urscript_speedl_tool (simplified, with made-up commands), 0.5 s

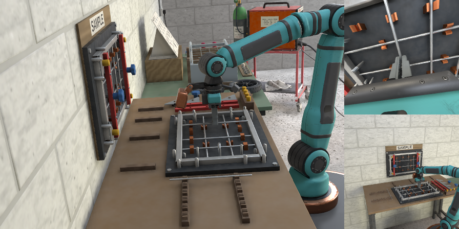R 117 601 1531, 0 100 0, -3 0 -100, 5. Camera 663, -3 34 94, 100 8 0

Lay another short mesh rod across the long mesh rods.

speedl(in_tool([0.001, 0.000, 0.031, 0.00, 0.00, 0.00]), a=5)
rq_move(255)
